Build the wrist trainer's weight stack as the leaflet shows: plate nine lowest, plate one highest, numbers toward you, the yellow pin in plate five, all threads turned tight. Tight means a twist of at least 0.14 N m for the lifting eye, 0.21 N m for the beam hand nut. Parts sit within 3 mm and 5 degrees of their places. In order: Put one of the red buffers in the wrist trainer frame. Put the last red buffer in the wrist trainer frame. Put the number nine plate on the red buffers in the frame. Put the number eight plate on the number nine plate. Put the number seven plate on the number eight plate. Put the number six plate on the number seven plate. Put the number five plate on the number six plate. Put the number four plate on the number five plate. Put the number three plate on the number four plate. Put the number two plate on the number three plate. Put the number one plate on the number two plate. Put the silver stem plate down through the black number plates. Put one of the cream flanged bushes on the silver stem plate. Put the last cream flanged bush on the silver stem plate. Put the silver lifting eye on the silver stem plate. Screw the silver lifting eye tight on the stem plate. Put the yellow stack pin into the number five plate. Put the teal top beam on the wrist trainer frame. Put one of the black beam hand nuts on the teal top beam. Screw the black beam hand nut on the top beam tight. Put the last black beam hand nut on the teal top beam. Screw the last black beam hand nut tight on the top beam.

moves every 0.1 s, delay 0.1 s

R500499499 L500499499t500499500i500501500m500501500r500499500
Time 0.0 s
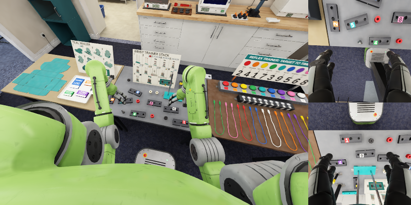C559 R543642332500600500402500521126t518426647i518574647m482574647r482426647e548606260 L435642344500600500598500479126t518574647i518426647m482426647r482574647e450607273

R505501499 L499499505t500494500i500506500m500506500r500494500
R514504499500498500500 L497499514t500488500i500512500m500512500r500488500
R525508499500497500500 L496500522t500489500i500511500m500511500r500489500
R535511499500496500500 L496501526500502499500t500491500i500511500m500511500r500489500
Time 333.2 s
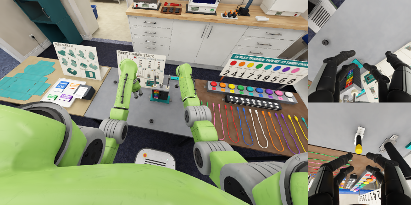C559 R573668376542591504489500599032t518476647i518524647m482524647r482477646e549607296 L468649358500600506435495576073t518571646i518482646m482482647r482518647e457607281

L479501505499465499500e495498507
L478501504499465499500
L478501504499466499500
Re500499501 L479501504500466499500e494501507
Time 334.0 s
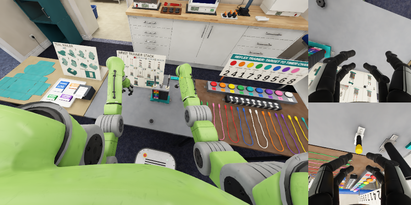C559 R573668376542591504489500599032t518476647i518524647m482524647r482477646e549607296 L450651363500600503401500488073t518571646i518482646m482482647r482518647e452606286

L480501504499466499500
L481501504499469500500
L483501503500473500500
L488500502500480500500
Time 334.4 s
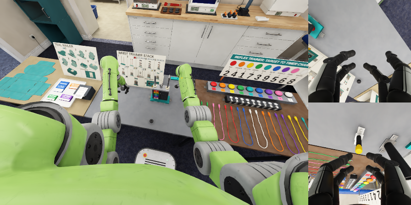C559 R573669376542591504489500599032t518476647i518524647m482524647r482477646e549607295 L441653365500600501418501443073t518571646i518482646m482482647r482518647e450604289

L492500501500486500500
L496499500500493500500
hold
hold
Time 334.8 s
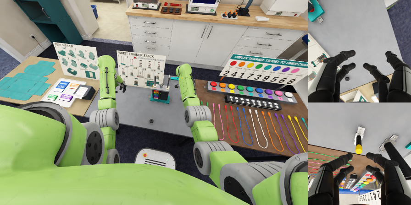C559 R573668376542591504489500599032t518476647i518524647m482524647r482477646e549607295 L437653366501600500432501427073t518571646i518482646m482482647r482518647e448602290

hold
hold
hold
R500499499 L502499498
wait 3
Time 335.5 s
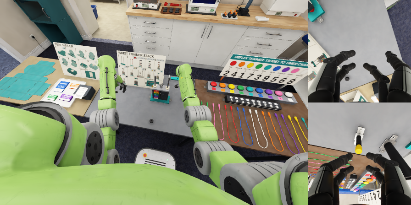C559 R573668376542591504489500599032t518476647i518524647m482524647r482477646e549607296 L437653366500600500432501427073t518571646i518482646m482482647r482518647e448602290

R501505499
R502511498
R502513498
R502510498
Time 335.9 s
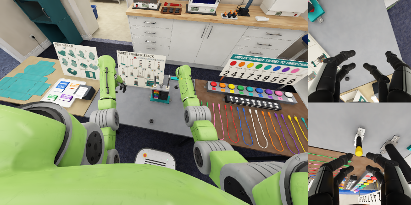C559 R574672376542591504489500599032t518476647i518524647m482524647r482477646e549608296 L438653366500600500432501427073t518571646i518482646m482482647r482518647e448602290

R501508498
R501506498
R501503499
hold
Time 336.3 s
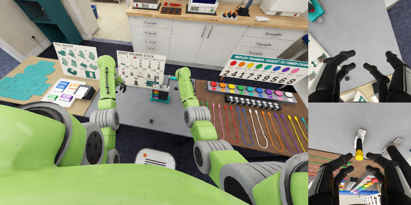C559 R574675375542591504490500599032t518476647i518524647m482524647r482477646e549609296 L437653366500600500432501427073t518571646i518482646m482482647r482518647e448602290

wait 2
Rt500505500i500495500m500495500r500504500
R500498498
Rt500505500i500495500m500495500r500504500
Rt500505500i500495500m500495500r500504500
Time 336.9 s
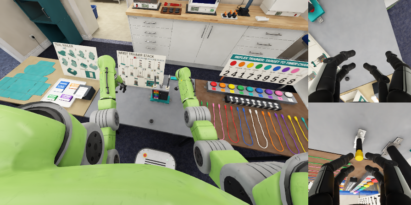C559 R574675375542591504489500599025t518480647i518521647m482521647r482479646e549609296 L437653366500600500432501427073t518571646i518482646m482482647r482518647e448602290

R501500499t500505500i500495500m500495500r500504500
Rt500505500i500495500m500495500r500504500
Rt500500499i500499500m500495500r500504500
Rt500500499m500495500r500504500
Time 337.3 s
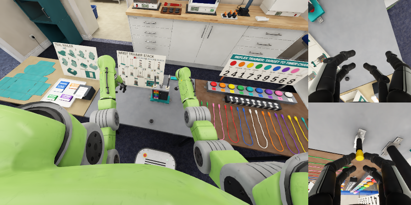C559 R574675376542591504489500599017t518484647i518517647m482514647r482484646e549609296 L438653366500600500432501427073t518571646i518482646m482482647r482518647e448602290

Ri500500499m500496500r500504500
Rr500504500
Rt500507498i500488496m500491496r500509497
Rt500516493i500474489m500478488r500521489
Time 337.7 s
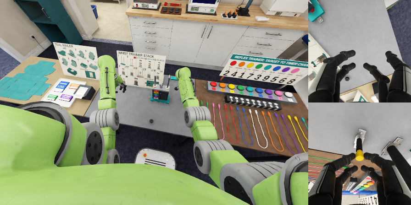C559 R574675375542591504489500599018t518484646i518518647m482510647r482488646e549609296 L437653366500600500432501427073t518571646i518482646m482482647r482518647e448602290

Rt500517493i500474488m500479488r500520489
Rt500518492i500475488m500481490r500518490
Rt500519492i500474488m500481490r500518490
Rt500519491i500474487m500480489r500519489
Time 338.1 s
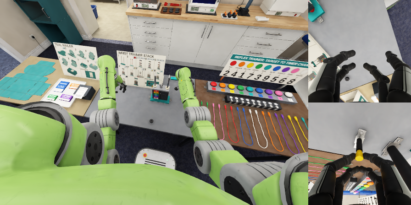C559 R574675375542591504489500599013t518485646i518514646m482504644r482494644e549609296 L437653366500600500432501427073t518571646i518482646m482482647r482518647e448602290

R500492499i500473487r500520489
R500484499t500520491i500472486m500479488
R500473499t500520490i500471485m500478487r500521488
R500466498t500521490i500470485r500522487
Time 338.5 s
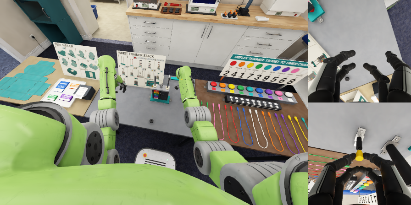C559 R574671375542591505489500599013t518485646i518515646m482504644r482494644e549609295 L437653366500600500432501427073t518571646i518482646m482482647r482518647e448602290

R500464498500499500500t500522489i500468483m500476485r500524486
R500468498499498499500t500525487i500464480m500473482r500528483
R497476497498493499500t500527484i500461476m500470478r500531479
R493484495497487499500t500529484i500460475m500468477r500532478
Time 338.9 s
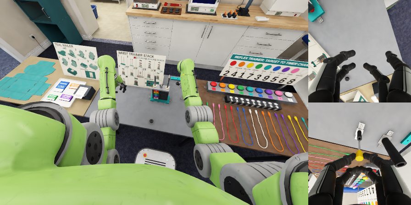C559 R574657375542590506487500599013t518486646i518514646m482504644r482494644e549605295 L437653366500600500432501427073t518571646i518482646m482482647r482518647e448602290

R490491491495480498500t500528484
R487496489494474497500
R484500488493470496500
R483503488493468495500
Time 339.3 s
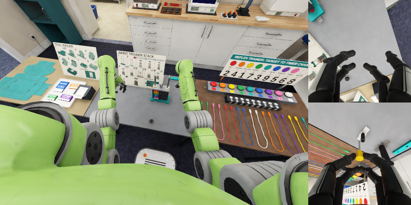C559 R569654372542590512457508590012t518486646i518514646m482503643r482494644e547606289 L437653366500600500432501427073t518571646i518482646m482482647r482518647e448602290

R483504487493468494500
R484505487493468493500
R483505488493468492500
R483505488493468491500
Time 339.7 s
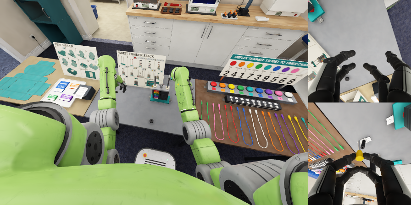C559 R562656368542588523423521560012t518486646i518514646m482503643r482494644e545611279 L438653366501600500432501427073t518571646i518482646m482482647r482518647e448602290

R483505487493469491500
R484506487493469490500
R484506488494469489500
R484506488494469488500
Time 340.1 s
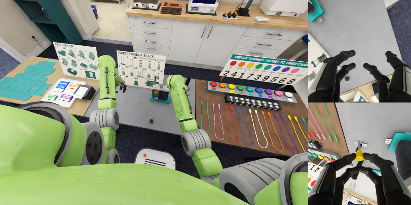C559 R554658364541585533409537518012t518486646i518514646m482503643r482494644e544615269 L438653366501600500432501427073t518571646i518482646m482482647r482518647e448602290

R483506487494470487500
R483507487494470486500
R483507488494471485500
R483507488494471484500
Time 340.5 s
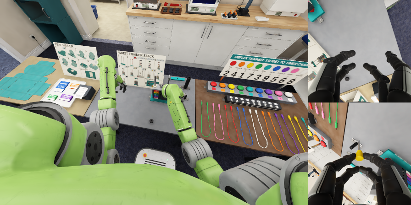C559 R547661360540581544419553475012t518486646i518514646m482503643r482494644e543617259 L438653366500600500432501427073t518571646i518482646m482482647r482518647e448602291

R483507488494471483500
R484507488494472483500
R484507487494473482500
R484507487494473481500
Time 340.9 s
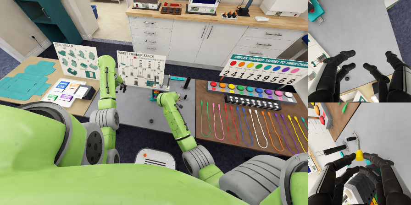C559 R540664355539576552451565442012t518486646i518514646m482503643r482494644e544619252 L438653366500600500432501427073t518571646i518482646m482482647r482518647e448602291

R483507488495473480500
R483507488495474480500
R483508488495474479500
R483507489495475478500
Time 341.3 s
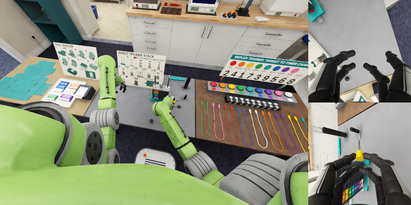C559 R533667351538569561496568426012t518486646i518514646m482503643r482494644e545620245 L438653366500600500432501427073t518571646i518482646m482482647r482518647e448602291

R484507489495476477500
R484507488495476477500
R484508489495477476500
R483507490495478476500
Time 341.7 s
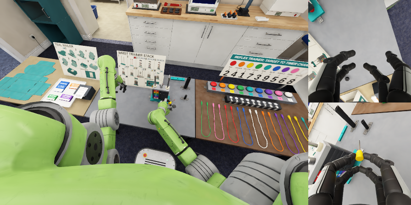C559 R526670347537562569543555428012t518486646i518514646m482503643r482494644e546621242 L438653366500600500432501427073t518571646i518482646m482482647r482518647e449602291

R483507490495478475500
R484507491495479475500
R484507492496480474500
R484507493496480473500
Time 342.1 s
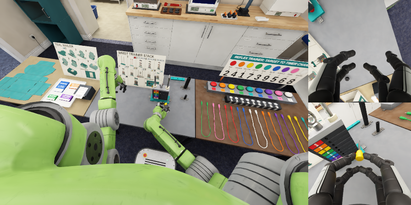C559 R518673344536553577581523446012t518486646i518514646m482503643r482494644e546621241 L438653367500600500432501427073t518571646i518482646m482482647r482518647e448602291

R485508493496481472500
R485507495496482473500
R486506497496484475500
R488505500497486477500
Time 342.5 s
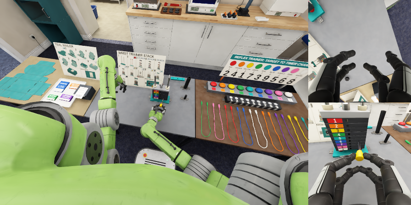C559 R512676342534545582594490467012t518486646i518514646m482503643r482494644e544621242 L438653367500600500432501427073t518571646i518482646m482482647r482518647e449602291

R492504504498489482500
R496503508499493487500
R500501512499496493500
R502500513
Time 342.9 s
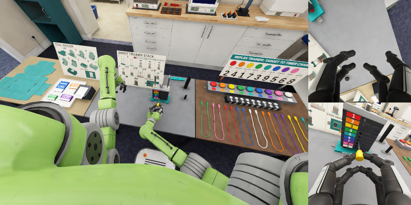C559 R509677345533540586592466480012t518486646i518514646m482503643r482494644e541622244 L438653367500600500432501427073t518571646i518482646m482482647r482518647e449602291

R503500508
Re495490506
hold
R501499499
